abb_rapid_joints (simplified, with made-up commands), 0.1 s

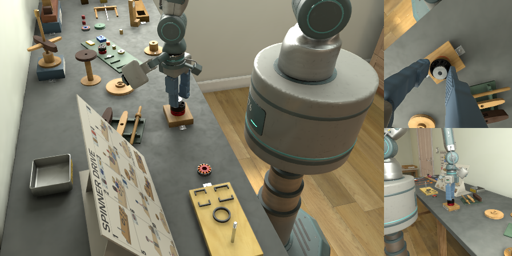R joints 14 37 134 0 9 32, 390 -91 71, -1 0 -100, 72 70 -1, 38. Torso joints 260. Base. Camera 501 797 704, -14 -76 -64, -99 17 2
MoveAbsJ [14.2,37.3,134.4,-0.4,8.9,31.9], v10, fine, tool0;
g_MoveTo 37.7;
Set_torso [260.0];
Set_base [0.0,0.0,0.0];

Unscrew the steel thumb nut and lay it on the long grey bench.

MoveAbsJ [15.3,37.6,133.3,1.7,9.6,59.2], v100, fine, tool0;
